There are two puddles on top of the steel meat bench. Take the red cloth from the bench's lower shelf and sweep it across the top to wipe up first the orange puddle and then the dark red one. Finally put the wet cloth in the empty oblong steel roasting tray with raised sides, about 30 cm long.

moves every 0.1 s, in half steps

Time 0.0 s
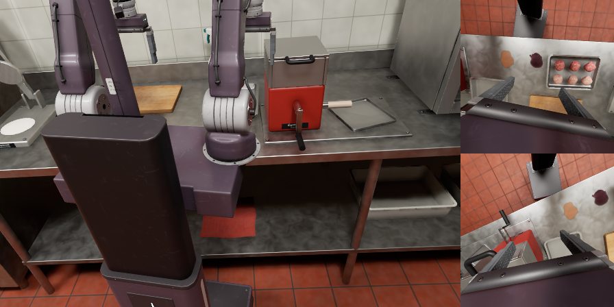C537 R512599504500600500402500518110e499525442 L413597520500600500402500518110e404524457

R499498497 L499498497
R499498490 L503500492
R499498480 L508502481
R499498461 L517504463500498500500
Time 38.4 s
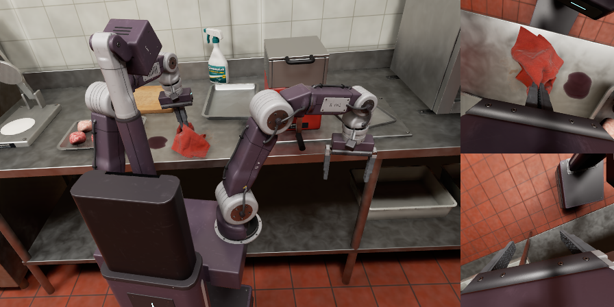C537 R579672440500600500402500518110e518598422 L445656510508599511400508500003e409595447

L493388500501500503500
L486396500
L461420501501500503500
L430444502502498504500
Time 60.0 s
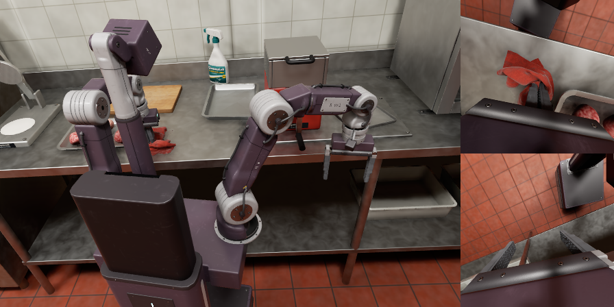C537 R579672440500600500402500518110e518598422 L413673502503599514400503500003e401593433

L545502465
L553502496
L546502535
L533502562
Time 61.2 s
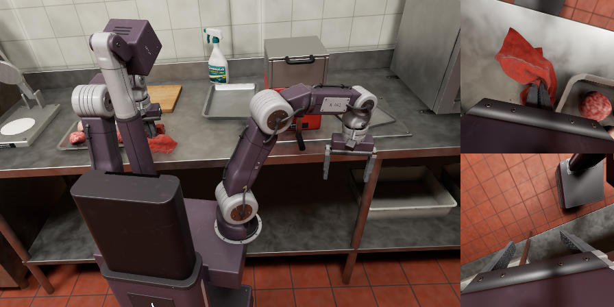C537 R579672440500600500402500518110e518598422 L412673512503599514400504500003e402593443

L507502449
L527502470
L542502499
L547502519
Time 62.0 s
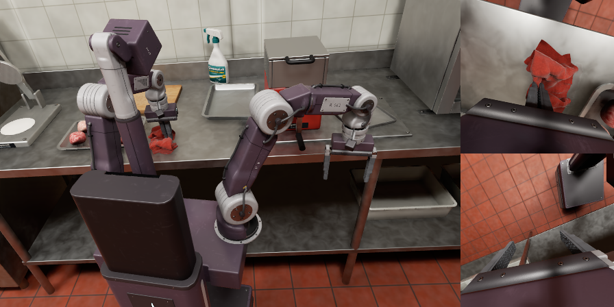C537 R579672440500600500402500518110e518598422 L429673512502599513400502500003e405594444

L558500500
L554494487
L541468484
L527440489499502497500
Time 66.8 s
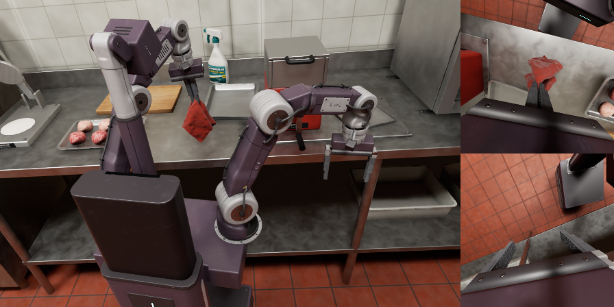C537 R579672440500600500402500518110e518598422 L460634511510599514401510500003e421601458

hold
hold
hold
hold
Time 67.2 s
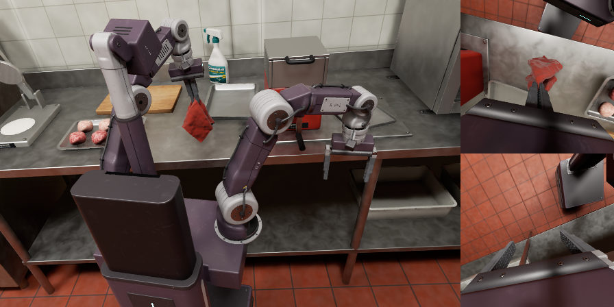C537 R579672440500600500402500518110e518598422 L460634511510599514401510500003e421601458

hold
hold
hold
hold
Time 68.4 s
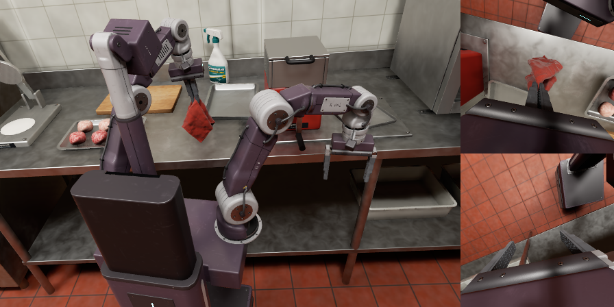C537 R579672440500600500402500518110e518598422 L460634511510599514401510500003e421601458

hold
hold
hold
hold
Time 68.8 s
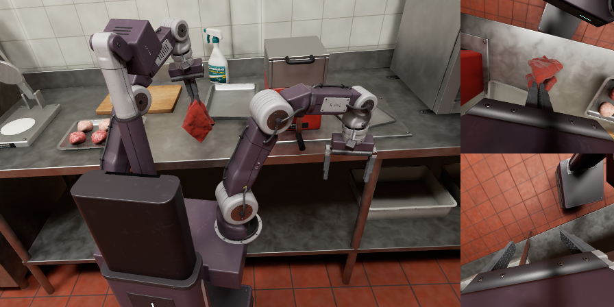C537 R579672440500600500402500518110e518598422 L460634511510599514401510500003e421601458

hold
hold
hold
hold
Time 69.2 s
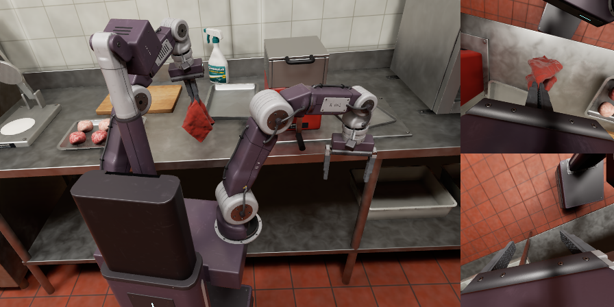C537 R579672440500600500402500518110e518598422 L460634511510599514401510500003e421601458

hold
hold
hold
hold
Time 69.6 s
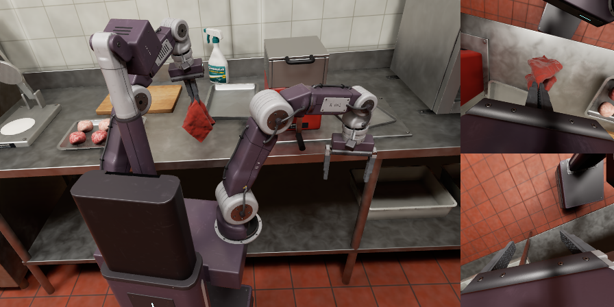C537 R579672440500600500402500518110e518598422 L460634511510599514401510500003e421601458

hold
hold
hold
L502498508503502499500
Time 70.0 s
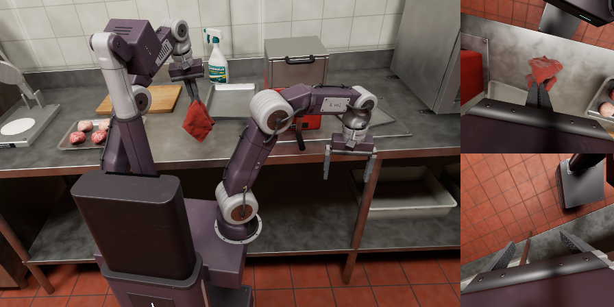C537 R579672440500600500402500518110e518598422 L460634511510598514401510500003e421601458

L507498522508502495500
L518498543514502493500
L524496561519500489500
L532496579526502486500
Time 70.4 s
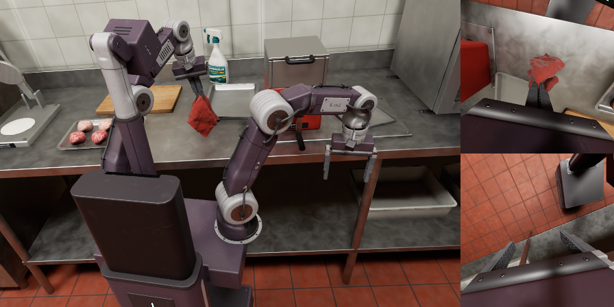C537 R579672440500600500402500518110e518598422 L464633521516596524401516503003e422602461

L538494592531502485500
L541492598534502484500
L544492601535502483500
L544490601535504480500
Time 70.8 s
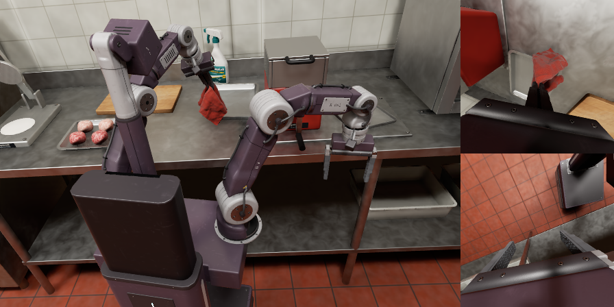C537 R579672440500600500402500518110e518598422 L473633541527585545404525510003e423605464

L542488600535504480500
L541488598535502483500
L542490597535502483500
L541494594534502481500
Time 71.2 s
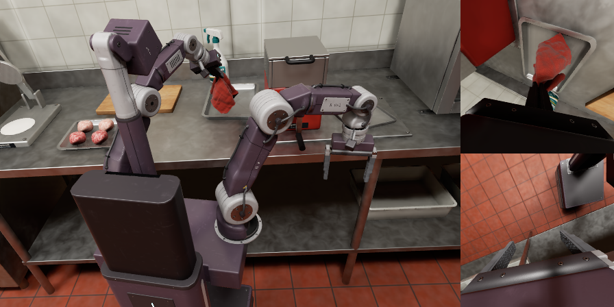C537 R579672440500600500402500518110e518598422 L482631562537569562408534518003e425608469

L537500586530502484500
L529516569521502490500
L522534550513502494500
L512554529503502499500
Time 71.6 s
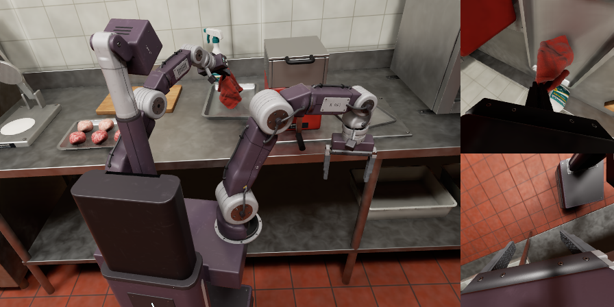C537 R579672441500600500402500518110e518598422 L488637575542559569410536524003e427614475

L506566513495500504500
L501570506491500506500
L500570500488500507500
L497568498488500507500
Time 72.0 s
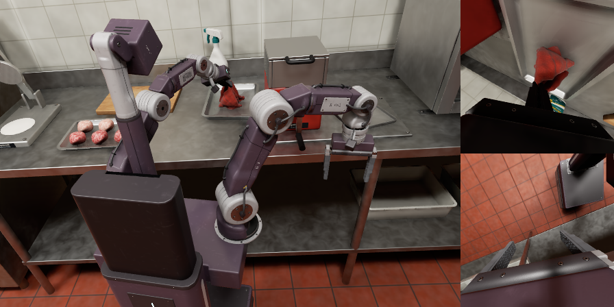C537 R579672440500600500402500518110e518598422 L489652576539565565408534521003e429618478

L497566498488500507500
L498558499490500505500
L498550499492500505500
L497534498493500503500
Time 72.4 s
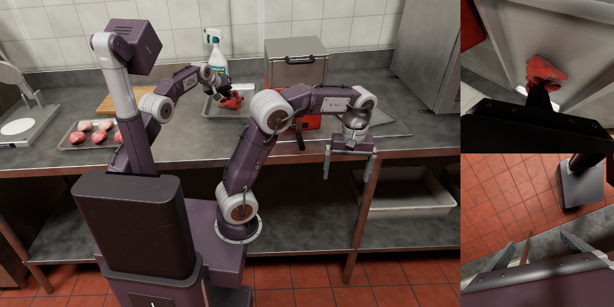C537 R579672441500600500402500518110e518598422 L489664576536571560407531519003e431622481

L498520496496500502500
hold
L498502499
hold
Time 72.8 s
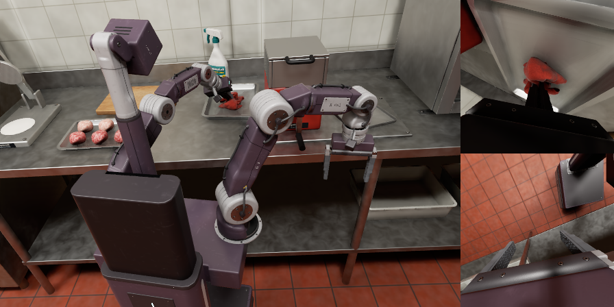C537 R579672440500600500402500518110e518598422 L489666576536572559407531519003e431623482

hold
hold
hold
hold
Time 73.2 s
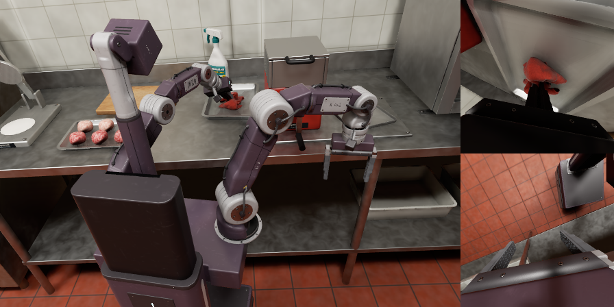C537 R579672440500600500402500518110e518598422 L489666576536572559407531519003e431623482

L496496495
hold
hold
hold
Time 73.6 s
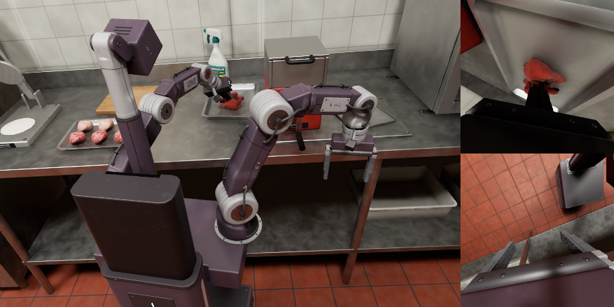C537 R579672440500600500402500518110e518598422 L488666576536572559407531519003e431622481

L498498499500500500540
L498498499500500500540
L498498499500500500533
hold
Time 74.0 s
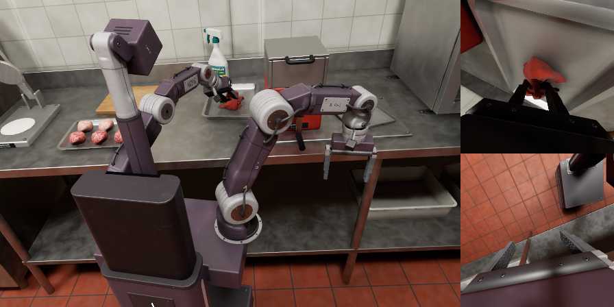C537 R579672440500600500402500518110e518598422 L489666576536572559407531519044e431623481

L497498498
L494494494
L490486489
L487474480
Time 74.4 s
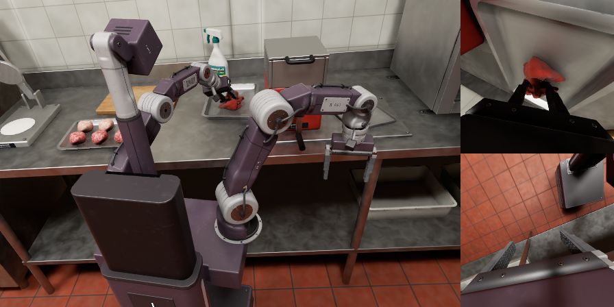C537 R579672441500600500402500518110e518598422 L488664575536572559407531519044e430621480

L481462471
L476448463
L472436458
L470424454
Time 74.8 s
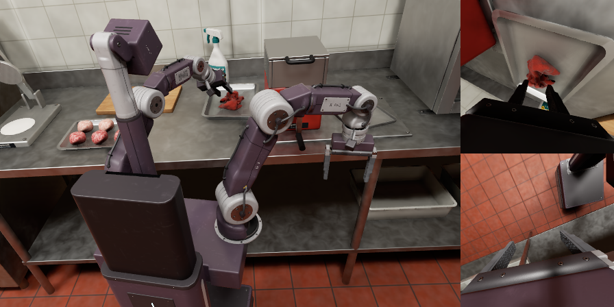C537 R579672440500600500402500518110e518598422 L483653567536572560407531519044e426612473

L470418454
L474420459
L478430464
L483448475
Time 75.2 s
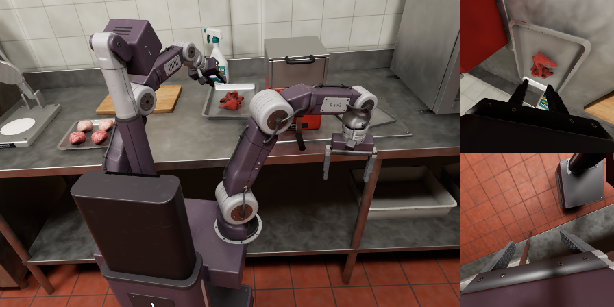C537 R579672440500600500402500518110e518598422 L478637559536572560407531519044e422606467

L488466485
L493484493
hold
L498498499
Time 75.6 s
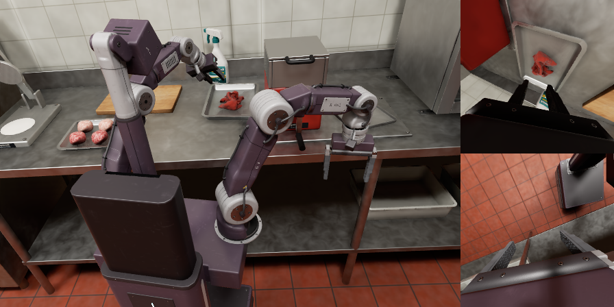C537 R579672440500600500402500518110e518598422 L477634558536572559407531519044e421605466

hold
hold
hold
hold
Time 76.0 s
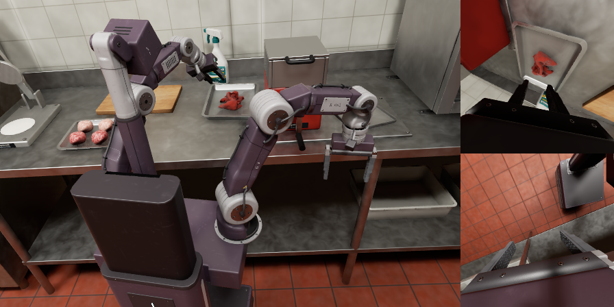C537 R579672440500600500402500518110e518598422 L477634558536572559407531519044e421605466

hold
hold
hold
hold
